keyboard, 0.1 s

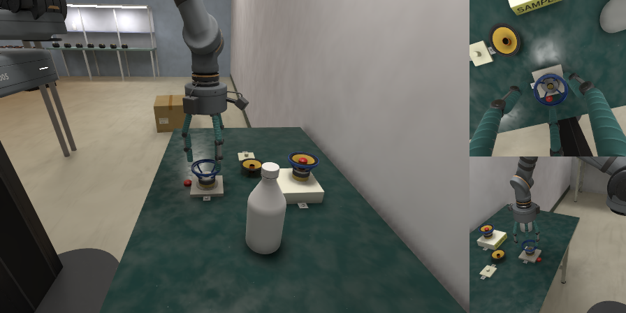R -65 309 566, 0 100 0, 52 0 -85, 89. Base. Camera 404, 1 47 88, 100 -2 0

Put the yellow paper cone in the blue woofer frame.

> d17 r1 w11
